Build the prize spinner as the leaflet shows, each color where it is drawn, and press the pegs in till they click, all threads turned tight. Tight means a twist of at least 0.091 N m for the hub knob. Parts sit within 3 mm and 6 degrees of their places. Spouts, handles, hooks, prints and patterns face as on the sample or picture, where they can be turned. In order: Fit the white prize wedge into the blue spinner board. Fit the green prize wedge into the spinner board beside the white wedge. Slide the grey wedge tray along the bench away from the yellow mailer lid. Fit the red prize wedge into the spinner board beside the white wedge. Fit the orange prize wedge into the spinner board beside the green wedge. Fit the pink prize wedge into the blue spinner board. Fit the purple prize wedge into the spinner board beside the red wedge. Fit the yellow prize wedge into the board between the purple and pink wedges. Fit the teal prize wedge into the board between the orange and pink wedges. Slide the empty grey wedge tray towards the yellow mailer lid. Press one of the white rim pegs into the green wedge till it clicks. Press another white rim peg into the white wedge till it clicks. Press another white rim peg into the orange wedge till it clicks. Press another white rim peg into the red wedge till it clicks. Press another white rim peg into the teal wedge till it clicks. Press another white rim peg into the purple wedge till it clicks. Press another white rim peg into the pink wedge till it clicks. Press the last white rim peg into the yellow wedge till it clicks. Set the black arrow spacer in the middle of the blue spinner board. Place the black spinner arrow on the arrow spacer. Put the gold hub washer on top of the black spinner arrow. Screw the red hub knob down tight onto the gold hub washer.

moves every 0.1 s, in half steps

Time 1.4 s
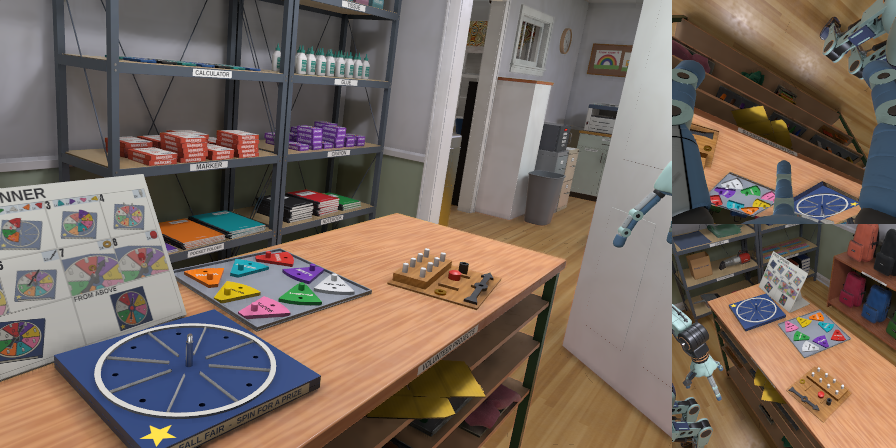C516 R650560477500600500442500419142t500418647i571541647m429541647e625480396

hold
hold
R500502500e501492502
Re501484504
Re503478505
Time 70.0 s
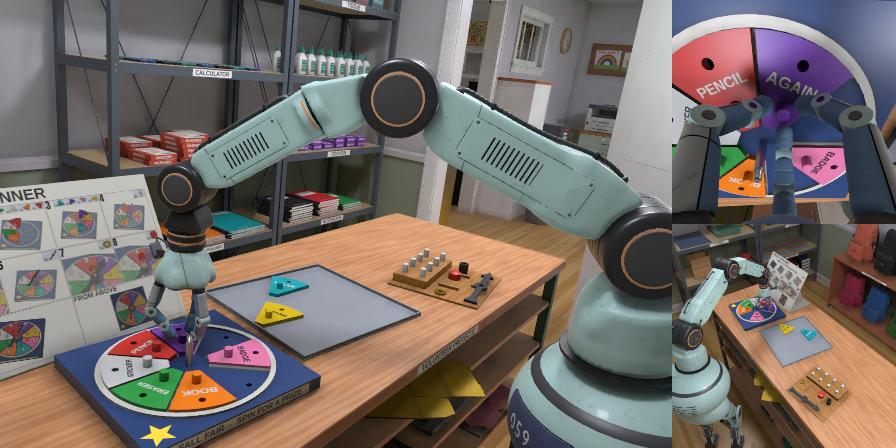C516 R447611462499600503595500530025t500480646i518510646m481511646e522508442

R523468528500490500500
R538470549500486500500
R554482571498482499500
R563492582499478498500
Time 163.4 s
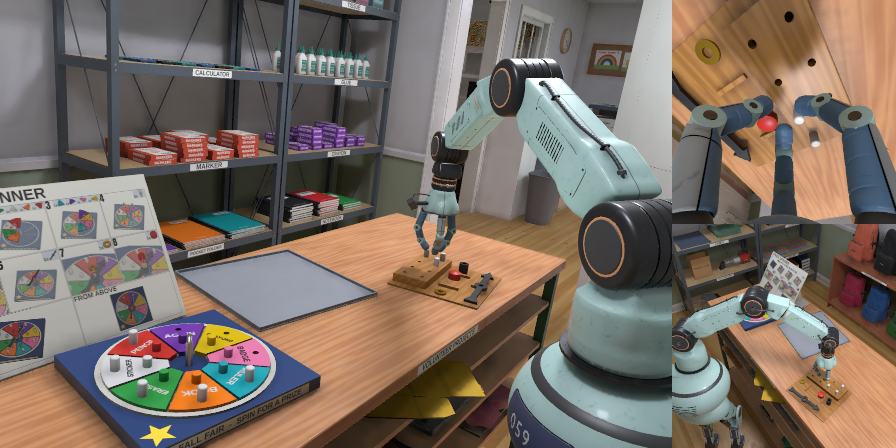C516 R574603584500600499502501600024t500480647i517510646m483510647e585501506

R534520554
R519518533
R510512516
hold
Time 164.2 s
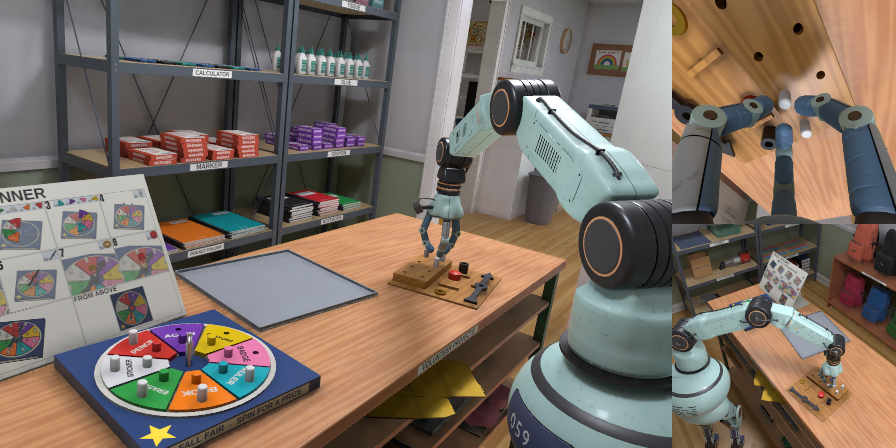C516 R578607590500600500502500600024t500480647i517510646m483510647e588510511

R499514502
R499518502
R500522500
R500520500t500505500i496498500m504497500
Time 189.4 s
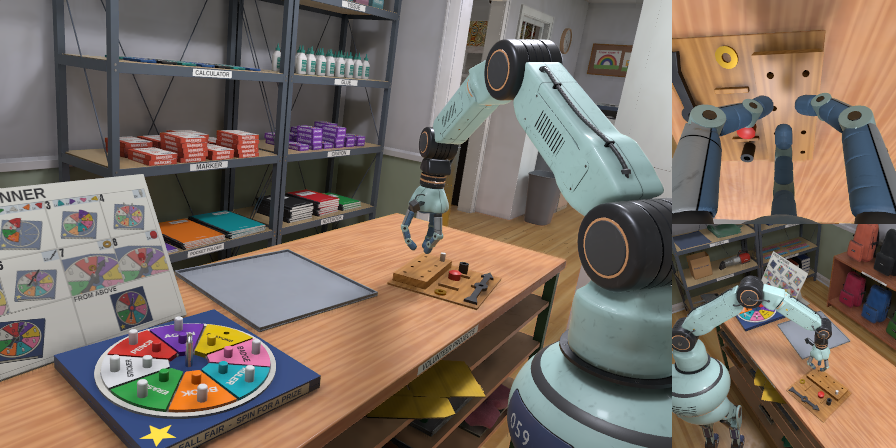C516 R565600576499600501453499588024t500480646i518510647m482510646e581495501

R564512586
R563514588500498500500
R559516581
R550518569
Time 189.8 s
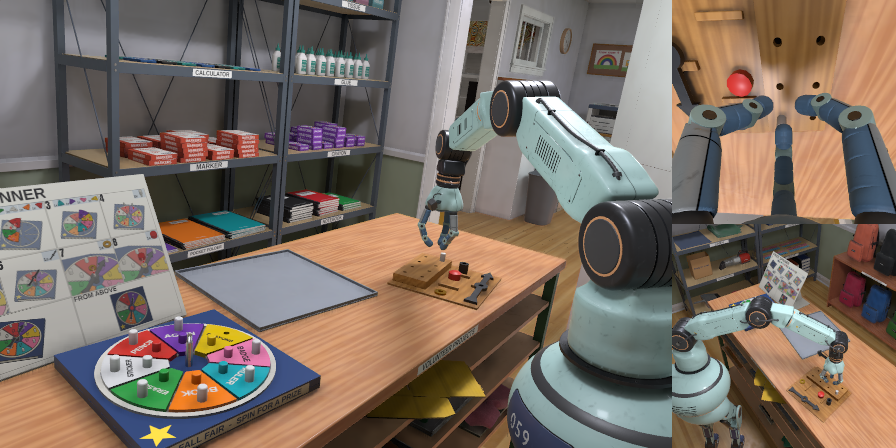C516 R579603594500600499452500588024t500480646i518510647m482510646e589513513

R537518551
R520516529
R508512515502498501500
hold
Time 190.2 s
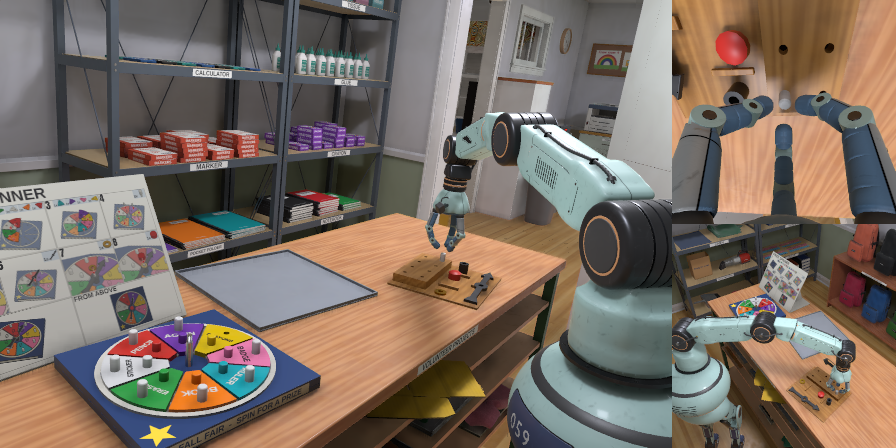C516 R584606602500600500451500587024t500480646i518510647m482510646e593525517

hold
R500498500
hold
hold
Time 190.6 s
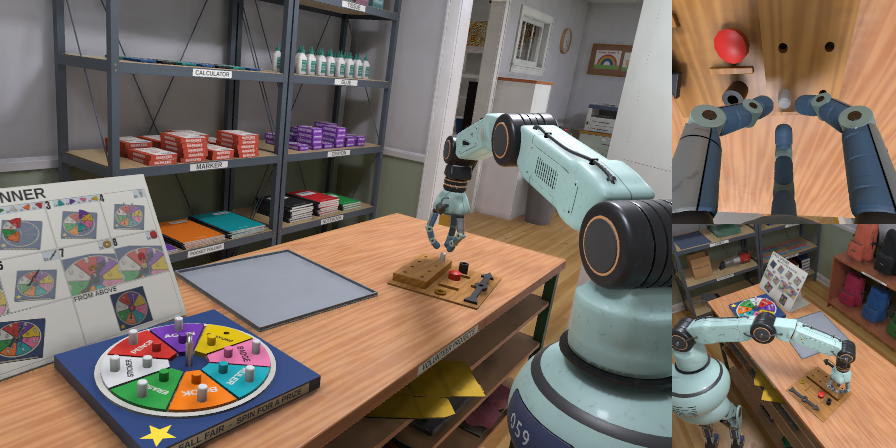C516 R584606602500600500451499587024t500480646i518510647m482510646e593525517

R500504500
R500508500
R500514500
R500520500
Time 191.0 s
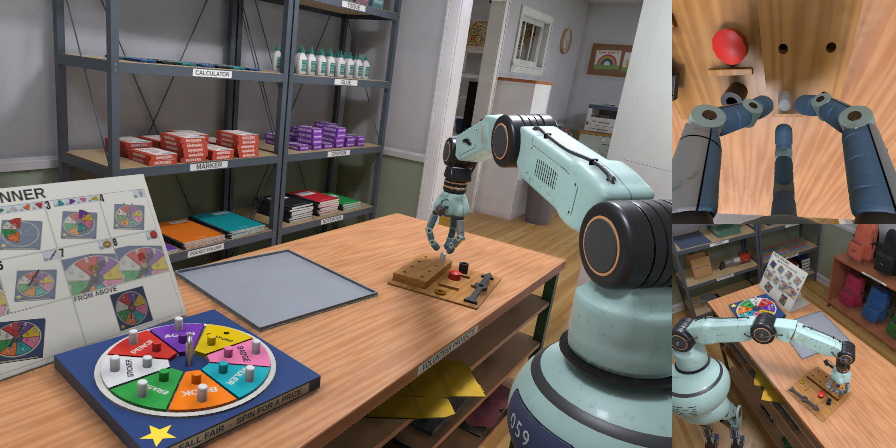C516 R584608602500600500451499587024t500480646i518510647m482510646e593526517

R500520500
R500520500t500504500i495497500m504498500
R500516500
R500510500t500504500
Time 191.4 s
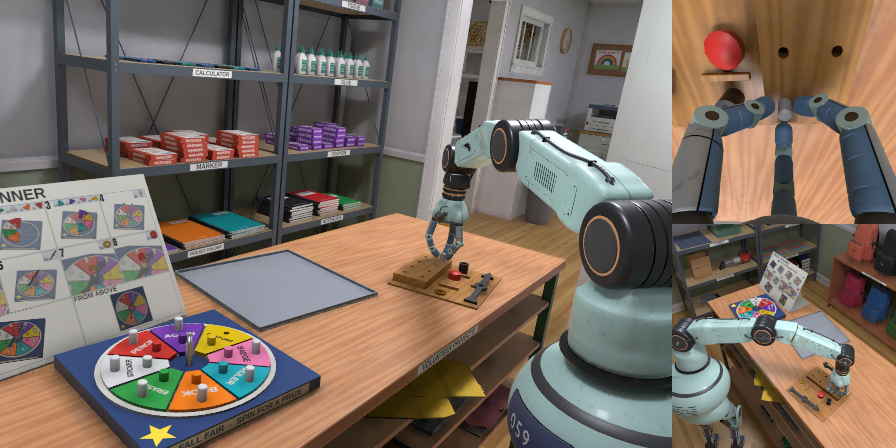C516 R584612602500600500451500587019t500483646i515509647m484509646e593528518

Rt500504500i495497499m504498500
Rt500504500i495497499m504498500
R500500500t500504500i495497500m504498500
Rt500499500i499500500m501500500
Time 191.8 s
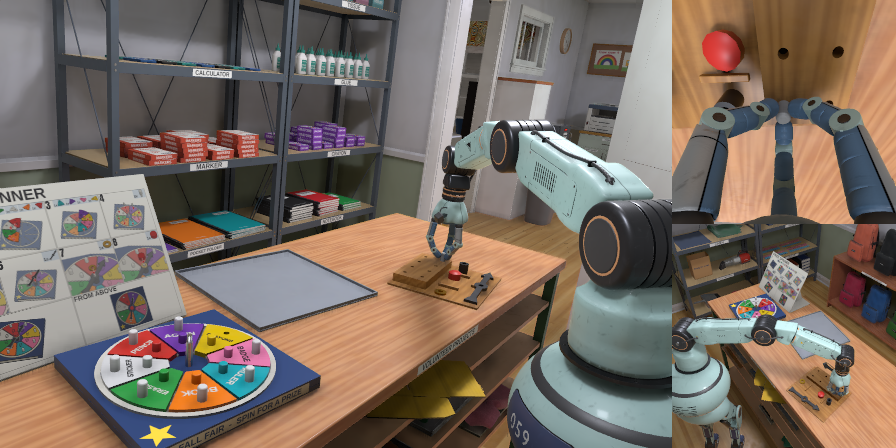C516 R584613602500600500451499587011t500486647i511506647m487507647e593528518

Rt500505498i493496496m507496496
Rt500511494i486492490m514492491
R500500500t500515492i481489487m518489488
R500494500i482490488
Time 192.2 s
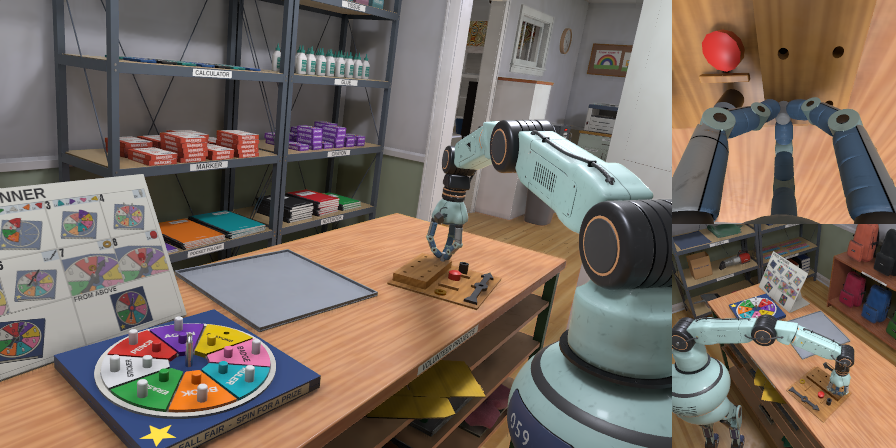C516 R584613602500600500451499587008t500487646i510505646m489506646e593528518

R500486500i483490489
R500474500
R499466498t500511494i486492491m514492491
R489462488t500509496i488493493m511493494
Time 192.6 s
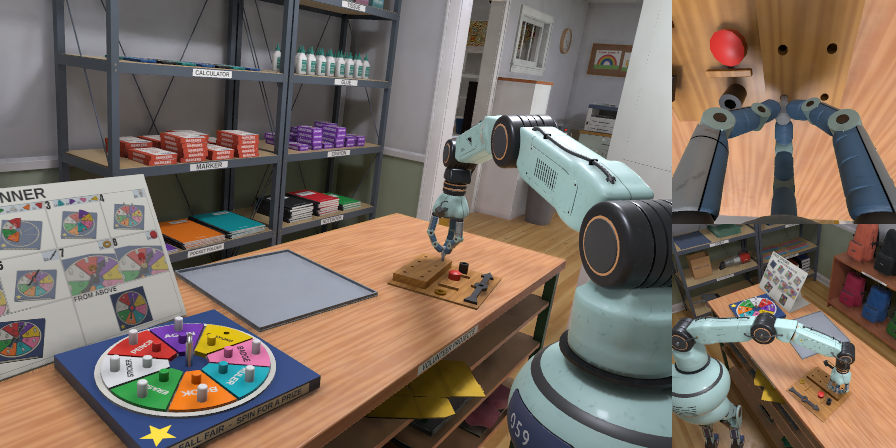C516 R584608602499600500451499587008t500488646i510505646m489506646e593525517

R476464474
R458470454
R441478438m512493493
R430482427498498499500i487493492
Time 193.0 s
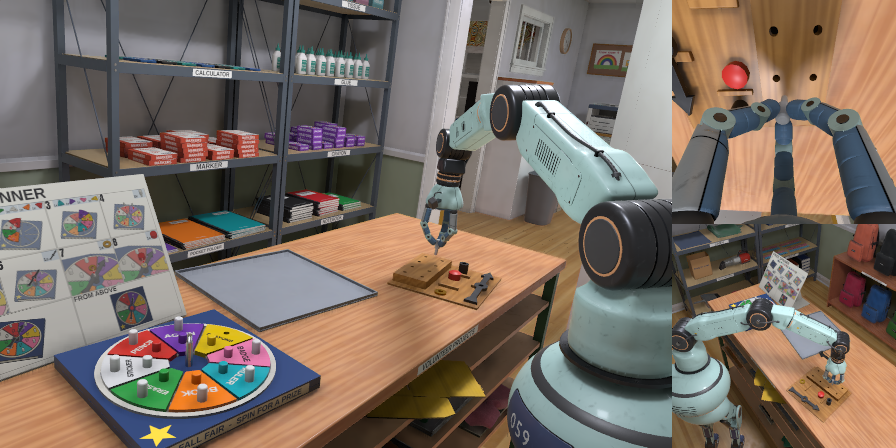C516 R576601593499600501451499587008t500487646i510505646m489506646e587510511

R426484421t500511494i486492491m515492491
R426484421500498500500t500512493i485491490m515491490
R426486419500498500500t500514492i483490488m517490489
R427488422t500513493i483490489
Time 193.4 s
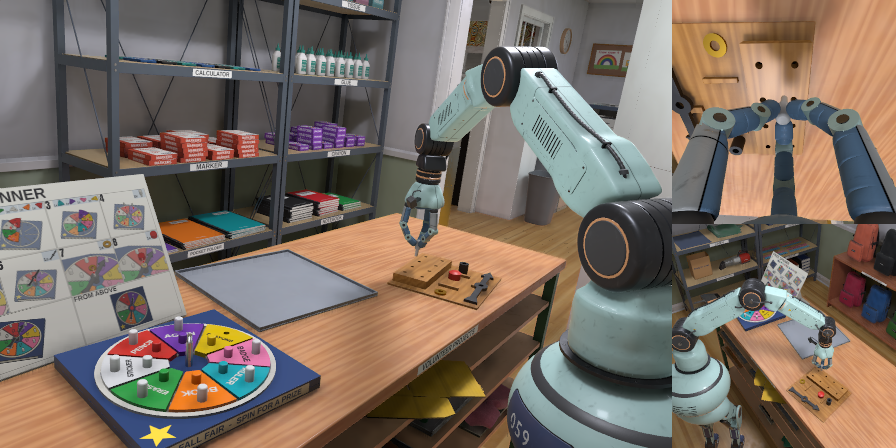C516 R560598575500600501450499586008t500488646i510505646m489506646e578495500

R426490421t500512494i485491490m515491491
R427490422498498499500t500510495i487492492m513492493
R426492419t500509496i488493493m511493494
R427494422t500510495m512492493
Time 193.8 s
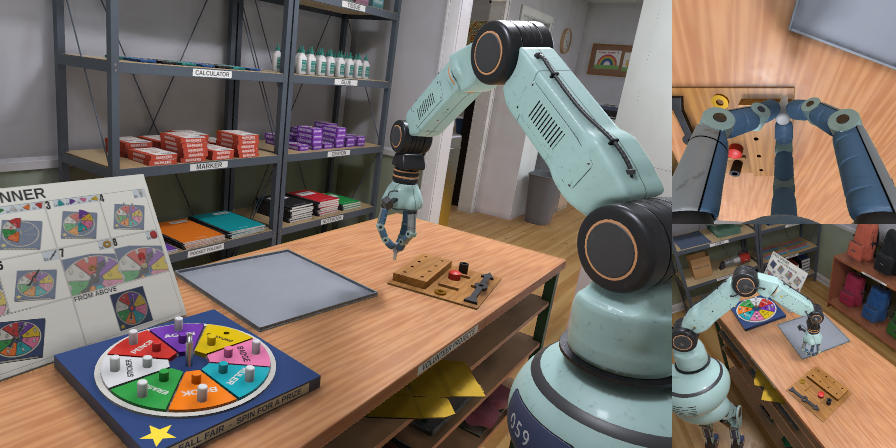C516 R544596558500600501449500586008t500487646i510505646m489506646e570487490

R424494421499498502500i487492492m513492492
R426494421
R426496419
R428498420498498499500
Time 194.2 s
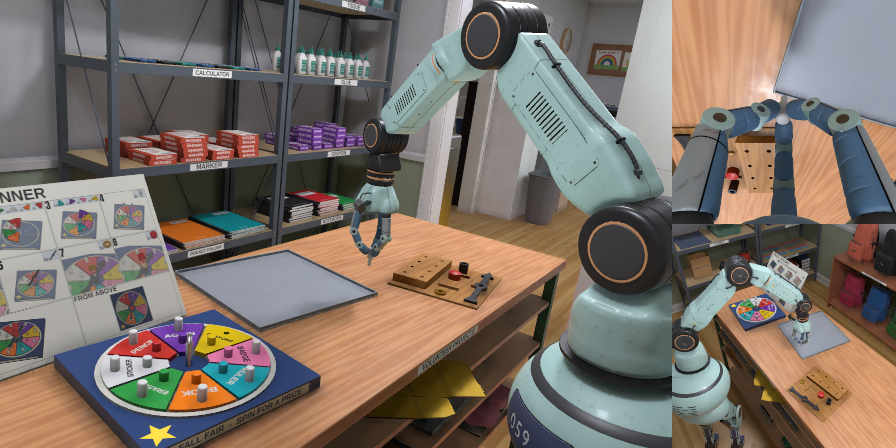C516 R527595541500600501448499585008t500487646i510505646m489506646e563482479

R426500421t500509495i488494493m511493493
R426500421
R424502419499498502500
R426504419
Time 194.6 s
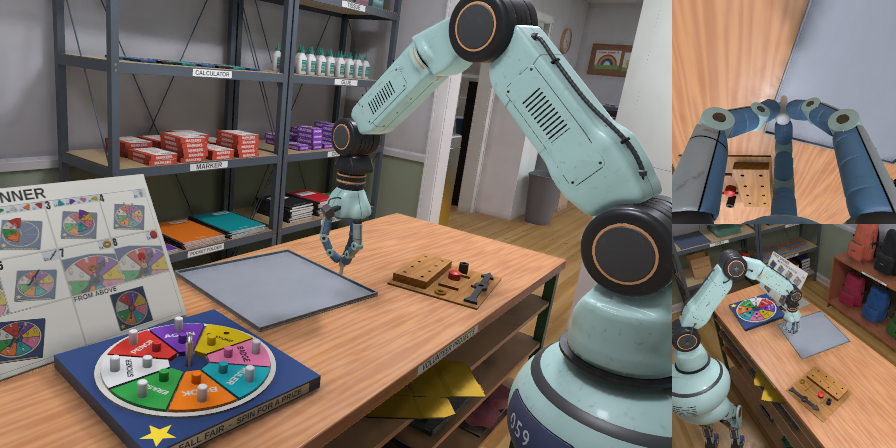C516 R511595524500600501447499585008t500487646i510505646m489506646e556480470

R428504420m511493494
R426504421500498500500
R426506421
R427508422498498501500
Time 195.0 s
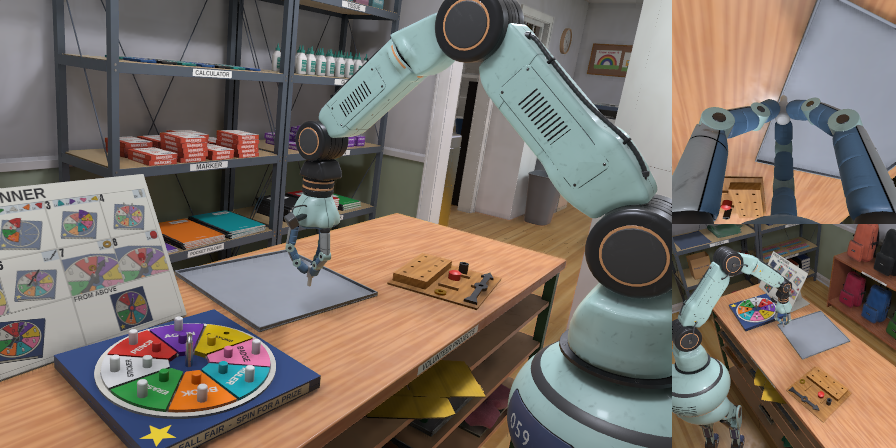C516 R495596506500600501446499584008t500487646i510506646m488506646e548481462

R426510419498498501500i489493493
R426512419t500511495i487492492m513492492
R427512422500498500500t500510495i488493492m512493493
R426512421t500511495i487492492m513492493
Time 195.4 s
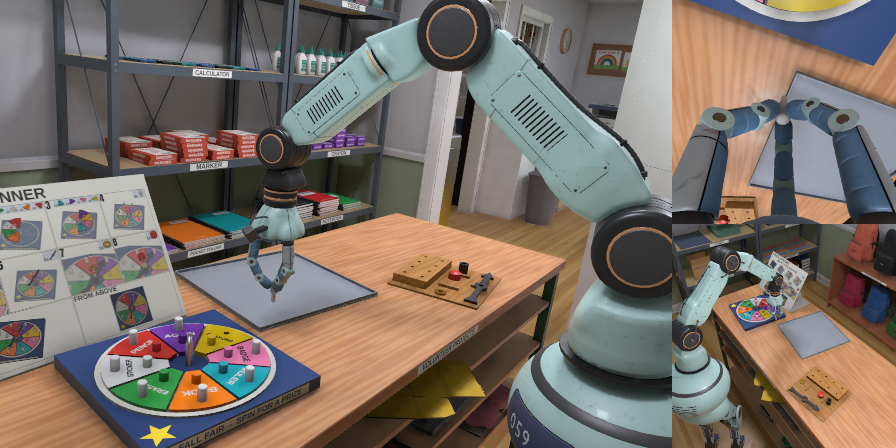C516 R479599489500600501445499583008t500487646i510505646m489506646e540486454

R429514422499498502500
R437518431
R446520442t500512494i486492491m514491491
R465518462i485491490m515491490
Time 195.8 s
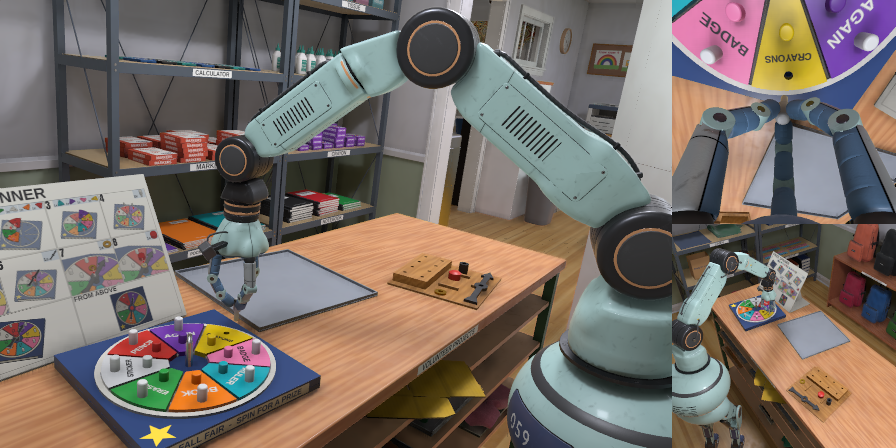C516 R465602474500600501444499583008t500487646i510505646m489506646e533492448

R481514480t500509495i489493493m511493493
R493508494m511493494
hold
hold
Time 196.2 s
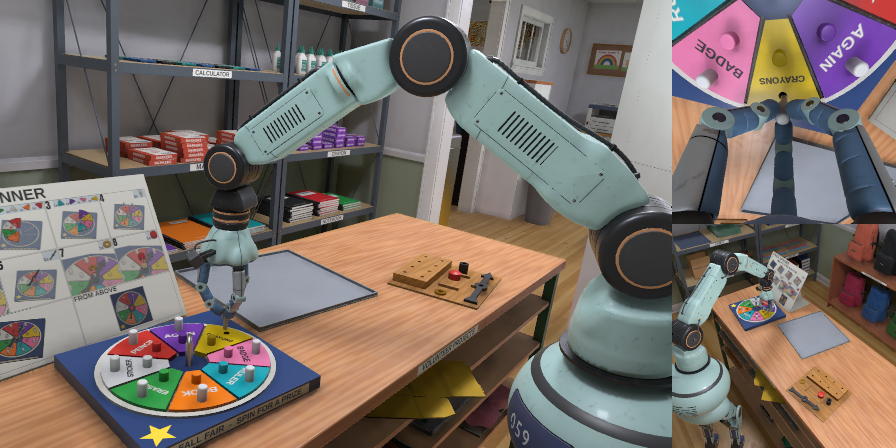C516 R463604472500600501444499583008t500487646i510505646m489506646e531494447

R502504501499498498500
R501508502497498495500
R499514502495500494500
R499518502497500495500
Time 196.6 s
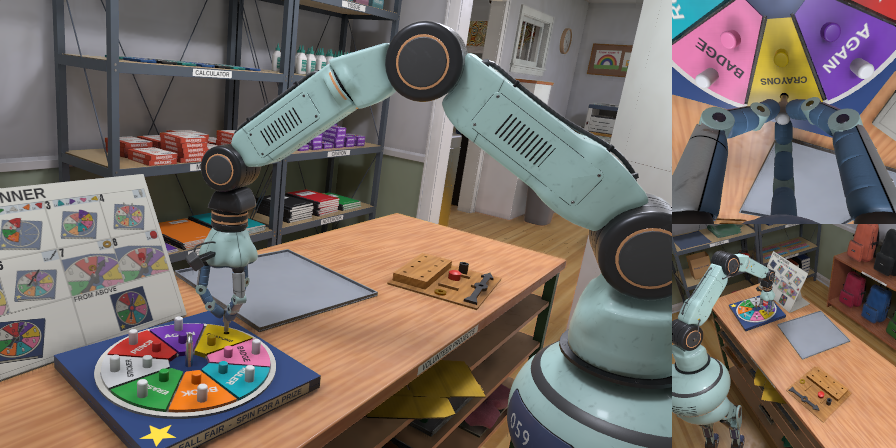C516 R463606472502600499444502583008t500487646i510505646m489506646e530496448

R499518502499500498500
R500518500
R500520500
R500526500t500511494i487493492m513492492
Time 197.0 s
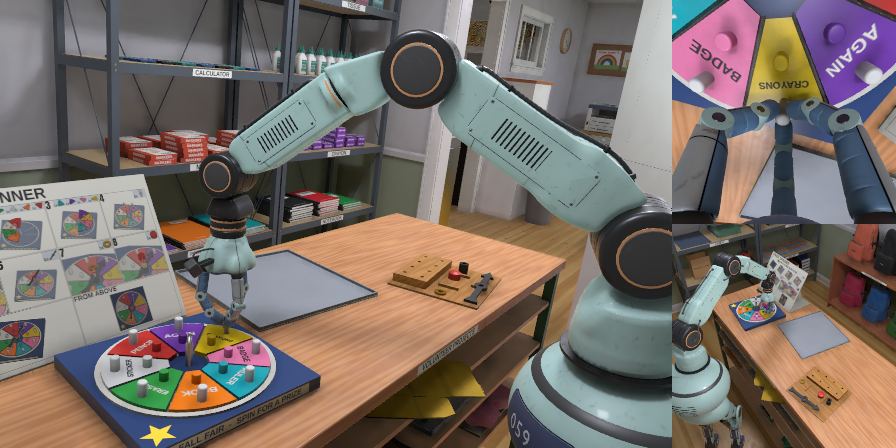C516 R463609472503600498444503583008t500487645i510505645m489506646e528499449

R500528500t500513494i485492491m514491491
R500528500t500514493i484491490m516490490
R502534499t500513494i483491490m517491490
R502538499
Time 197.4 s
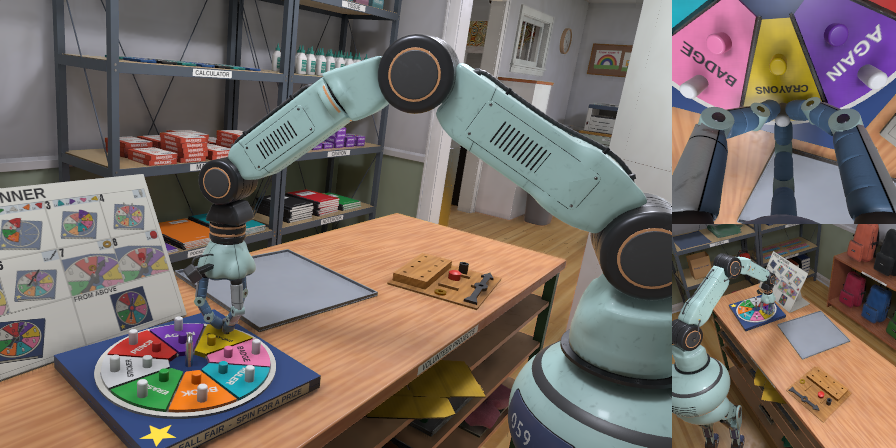C516 R462611472503600498444503583007t500487645i509505645m489506645e527500449

R502536501i483491490
hold
R502516499
R502506499
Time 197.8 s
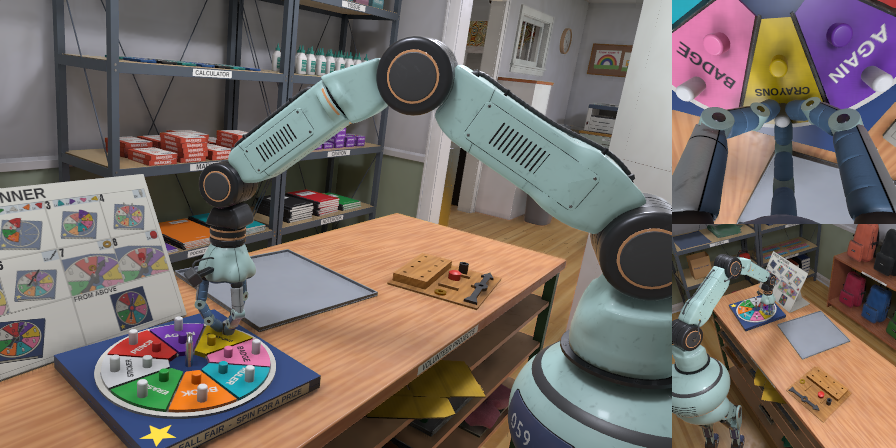C516 R463612472503600498444503583008t500487646i509505645m489506645e527501449

R500498500
R500494500
R500494500
Rt500512494i485492491m515491491
Rt500514493i483490489m517490489
hold
Rt500511494i487493492m513493492
Rt500504498i495498498m505497498
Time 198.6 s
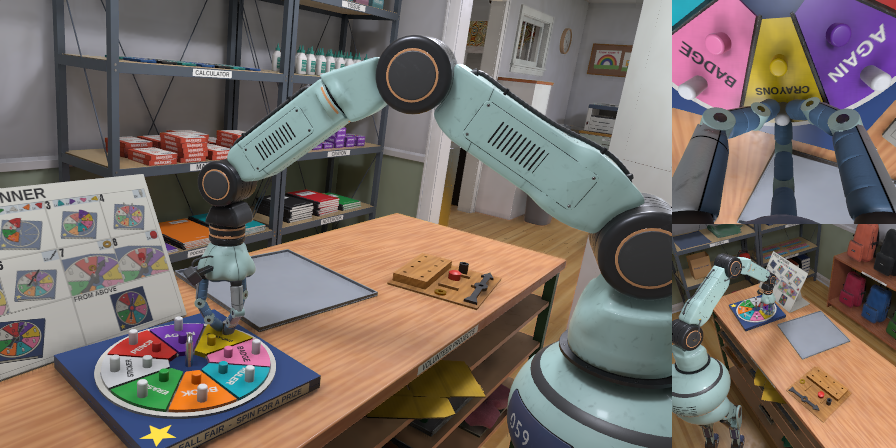C516 R463612472504600498444504583008t500487646i510505646m489506645e528500449

Rt500499500i501501500m499501500
Rt500497500i503502500m497502500
Rt500495500i504502500m496502500
Rt500494500i507504500m495503500
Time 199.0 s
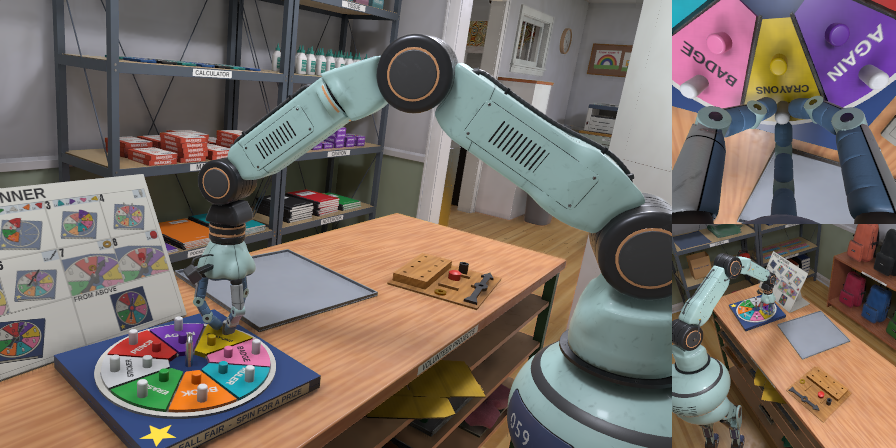C516 R463611472503600498444503583016t500483647i513507646m486508646e528500449

Rt500496500i505503501
hold
R502498501t500495500i505504501m495503501
R504490501i505503500
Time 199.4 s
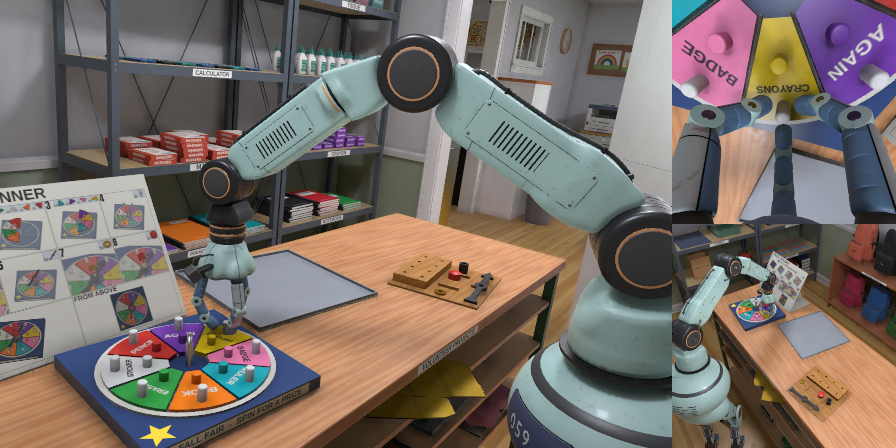C516 R463611472503600498444503583027t500478647i518511647m481511646e528500449

R507482506
R521472519
R540466535
R559472553
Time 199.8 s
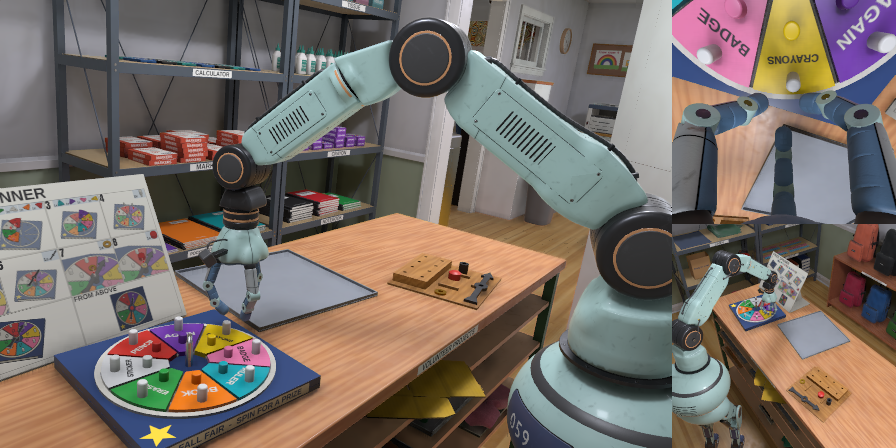C516 R469605477503600498444503583033t500475647i522512646m479512647e532494450

R570482565
R576490573
R580492574502500501500
R582494575
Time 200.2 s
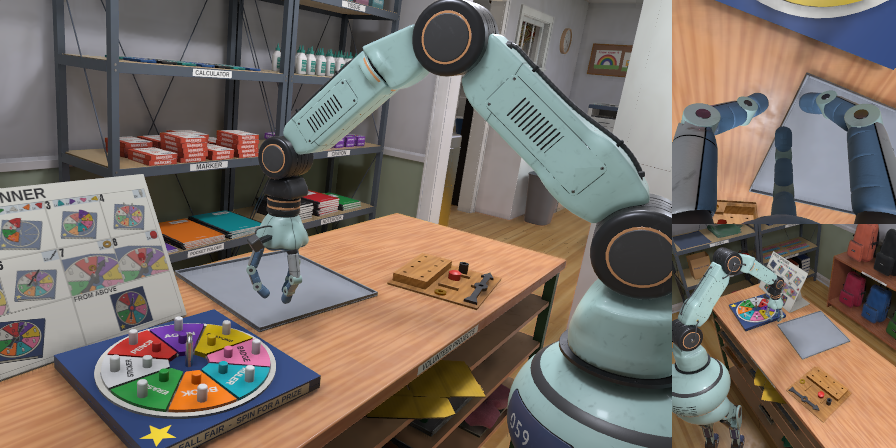C516 R486602493502600499444503583033t500475647i522512646m479512647e540487457

R581494572
R580494574
R578494574
R581494577
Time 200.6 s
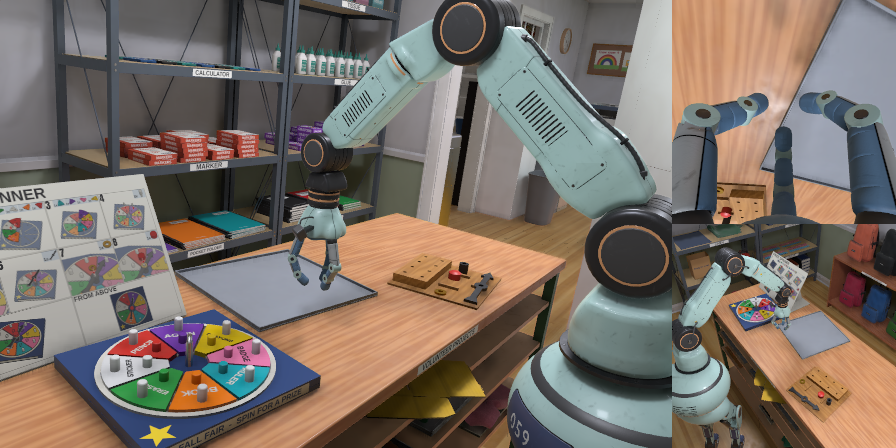C516 R503601509502600498444503583033t500475647i522512646m479512647e549482464

R581496572
R581496572502500501500
R580496574
R580498574
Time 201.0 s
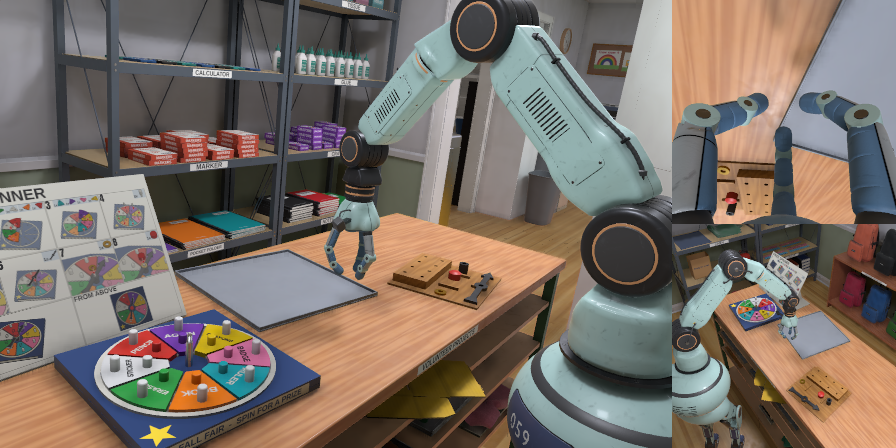C516 R521600525502600499444502583033t500475647i522512646m479512647e557480472

R580500574
R580500574
R580500574
R580502574502500501500
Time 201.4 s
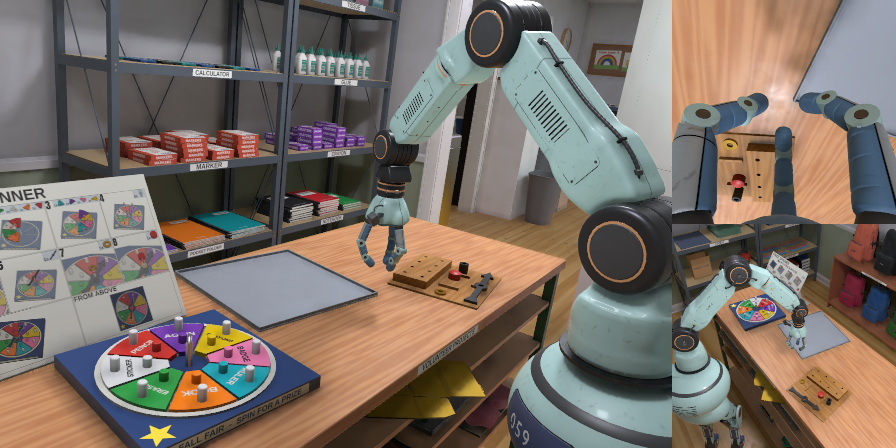C516 R538600541501600499444502583033t500475647i522512646m479512647e565482481

R580504574
R581506572
R580506574
R580506574
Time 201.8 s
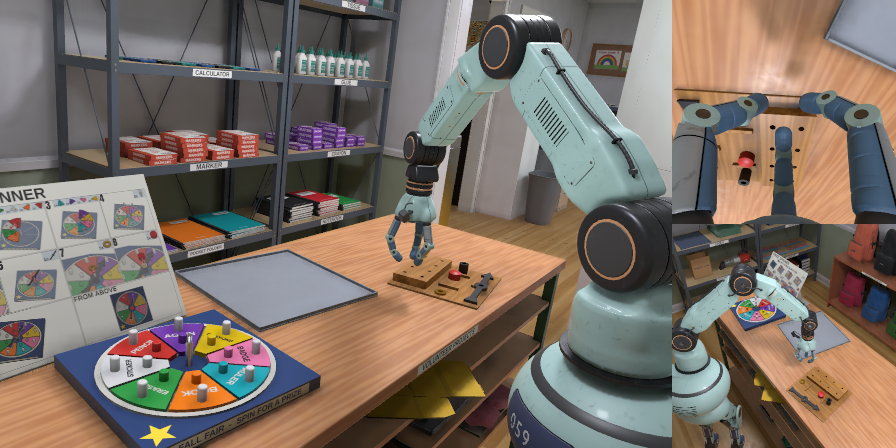C516 R556601557501600499444501583033t500475647i522512646m478512647e574486490

R581508572502500501500
R580510574
R580510574
R581512572
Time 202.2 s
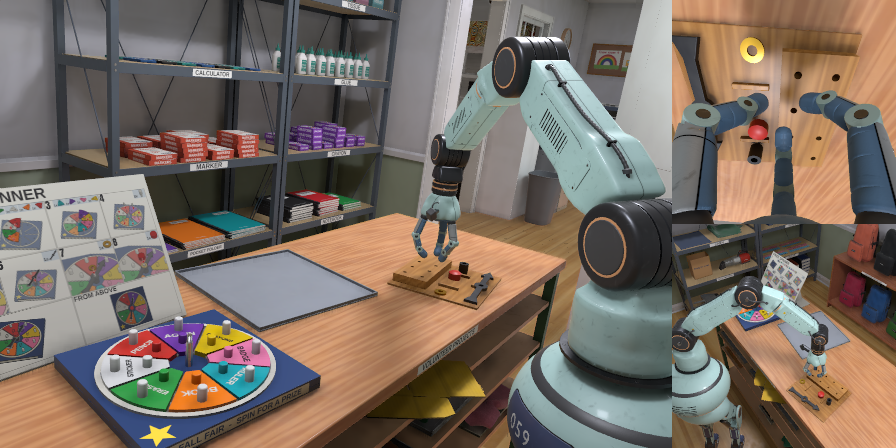C516 R573603573500600499443501582033t500475647i522512646m478512647e583493500

R579512572
R581514572502500501500
R579516572
R572520566
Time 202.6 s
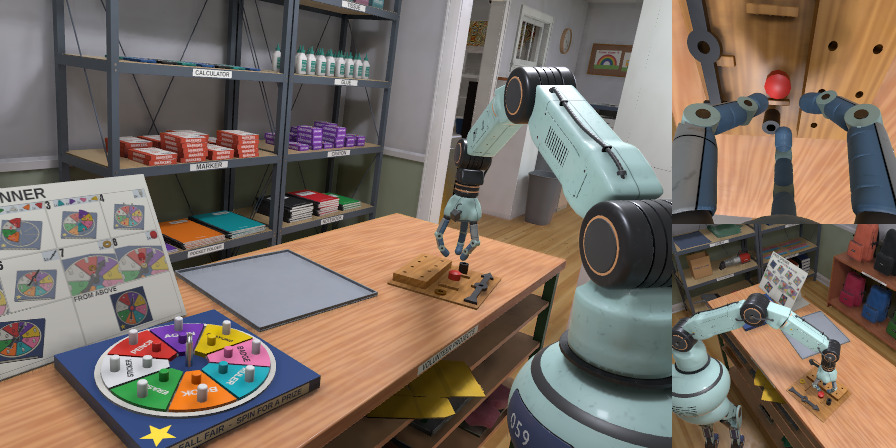C516 R590607588500600500444500583033t500475647i522512646m478512647e593504509

R559522553
R536518534
R518514518
R507508506
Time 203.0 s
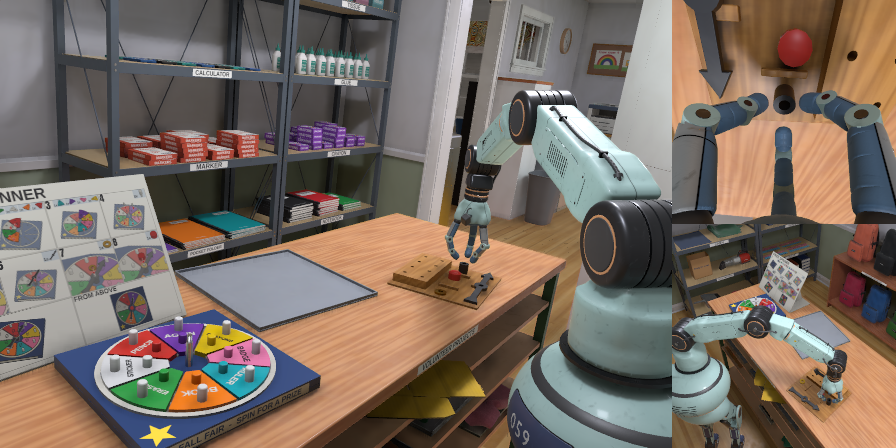C516 R597610594500600500444500583033t500475647i522512646m478512647e598514514

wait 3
R500500500
hold
R500504500
R499508502
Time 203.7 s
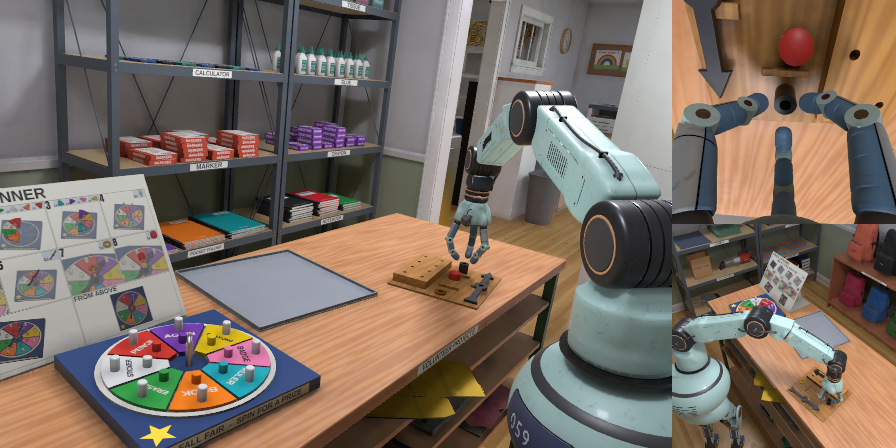C516 R597611595500600500444500583033t500475647i522512646m478512647e598514515

R499514502
R500518500
R500520500
R498520499t500505500i496498500m505498500
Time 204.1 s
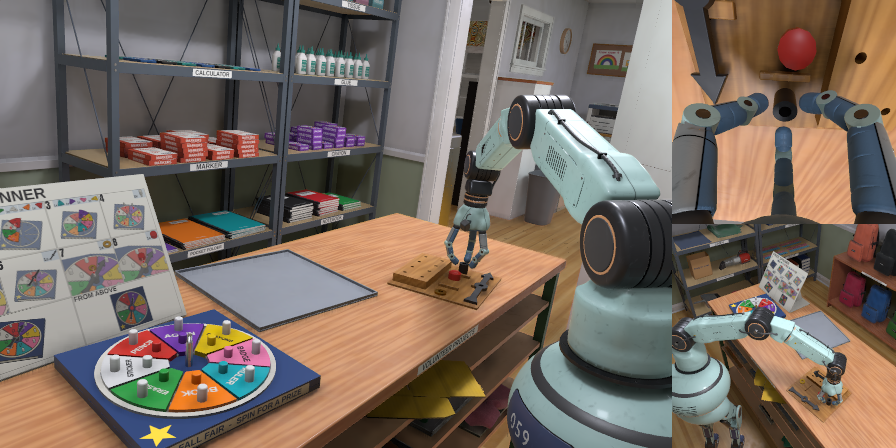C516 R597614595500600500444500583033t500475647i522512646m478512647e598516515

R499516502
R500510500t500505500i496498500m505497500
Rt500505500i496498500m505497500
Rt500505500i496498500m505497500
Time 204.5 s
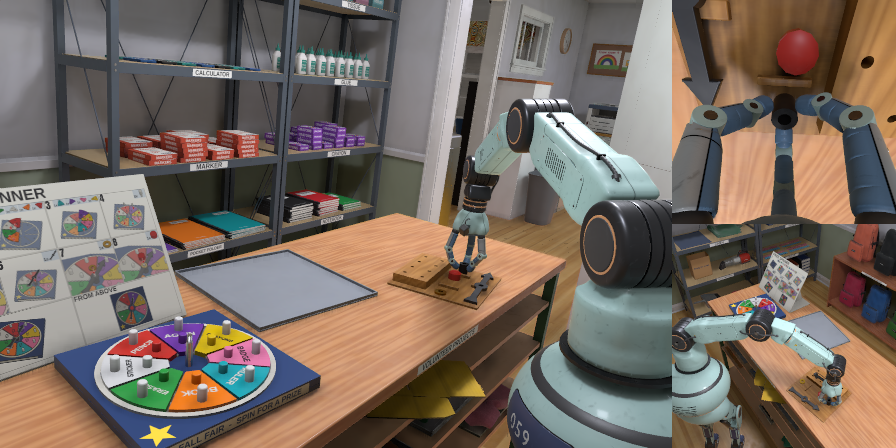C516 R597617595500600500444500583023t500481647i518510647m484509647e598518516

Rt500505500i496498500m505497500
Rt500502499i497498499m504498498
Rt500506496i492495495m509495494
Rt500510494i487492492m514492491
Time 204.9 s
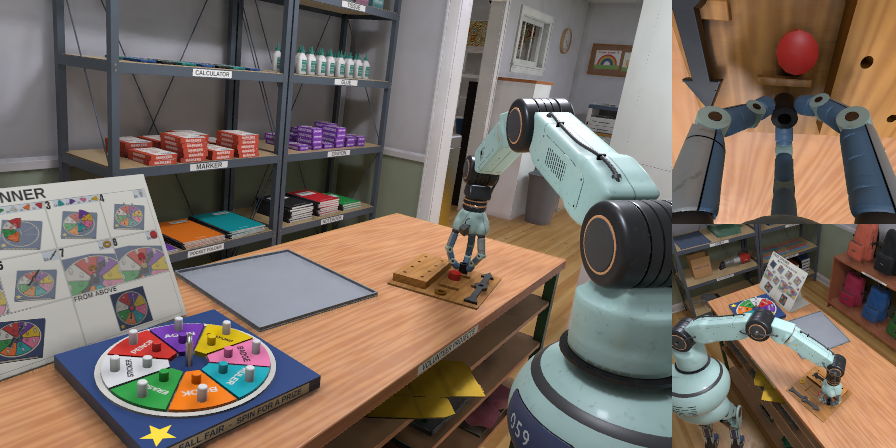C516 R597617595500600500444500583020t500482647i517509647m485509647e598518516

Rt500511494i486492492
R500492500t500511495i487493493m513492493
R497484497500502500500
R486472485
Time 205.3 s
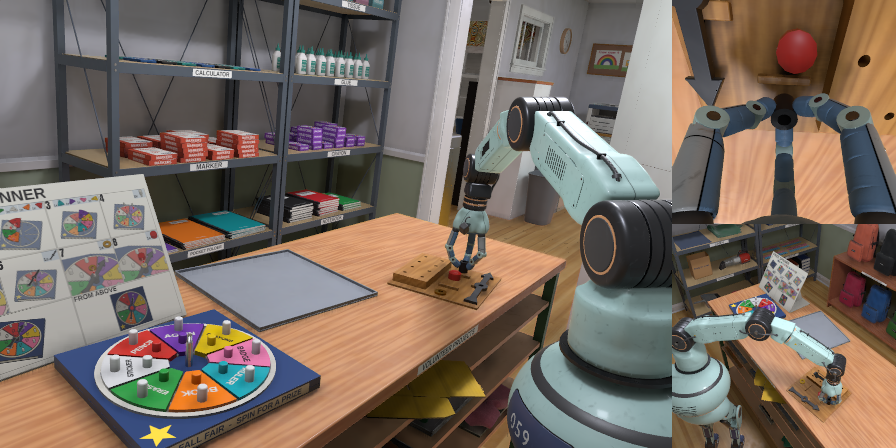C516 R597615594500600500444500583018t500483646i516509646m486508646e598517515

R471462470500504500500
R452462452500506500500
R436468435500508500500
R426476426500510500500
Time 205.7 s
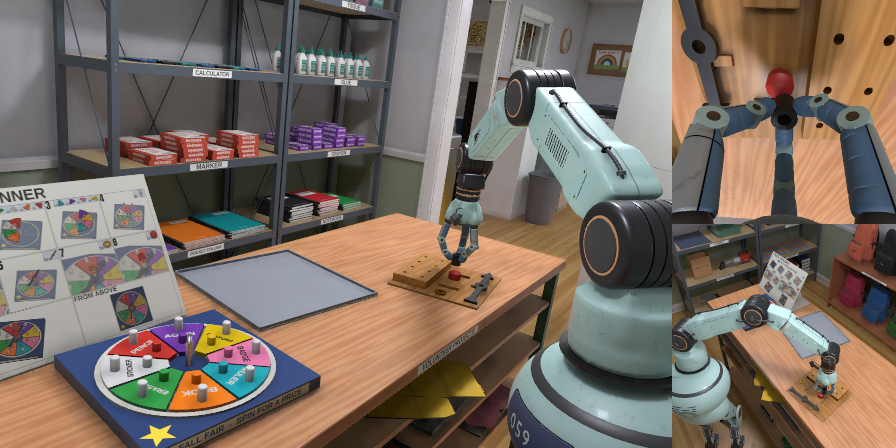C516 R588608585500600501447499585018t500483646i516509646m486508646e592503509

R424482421500510500500
R426484421498510501500
R424484421498510501500
R423484423498508499500
